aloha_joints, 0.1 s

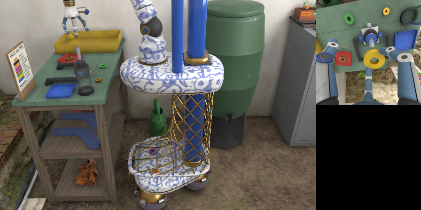R joints 31 22 13 95 -6 64 -67, 491 -166 1055, -1 -1 -100, 63 78 -1, 89, tips 0 -82 147, 33 18 147, -32 19 146. Torso joints 560. Base. Camera 11 1387 1528, 2 -85 -53, -100 0 -3
[0.537, 0.385, 0.224, 1.660, -0.103, 1.116, -1.173, 0.63, 0.000, -0.082, 0.147, 0.033, 0.018, 0.147, -0.032, 0.019, 0.146, 0.560, 0.000, 0.000, 0.000]

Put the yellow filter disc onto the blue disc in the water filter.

[0.526, 0.435, 0.219, 1.623, -0.114, 1.092, -1.163, 0.52, 0.000, -0.082, 0.147, 0.028, 0.018, 0.147, -0.027, 0.019, 0.145, 0.560, 0.000, 0.000, 0.000]
